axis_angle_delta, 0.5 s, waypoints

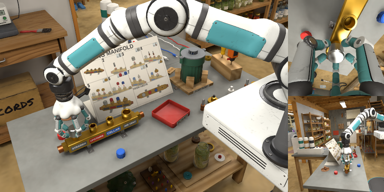R 532 503 115, 0 0 -100, -85 52 0, 50, tips 0 -33 147, 32 -10 147, 19 27 146, -20 27 146, -32 -10 146. Base. Camera -231 634 783, 70 -41 -59, -53 -85 -4

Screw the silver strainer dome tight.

position: 0.0 0.0 0.1; rotation: 0.01 0.00 1.00 60.6; gripper: 4.1; thumb: 0.0 0.6 0.0; index: -0.5 0.2 0.0; middle: -0.3 -0.4 0.0; ring: 0.3 -0.3 0.0; little: 0.4 0.1 0.0
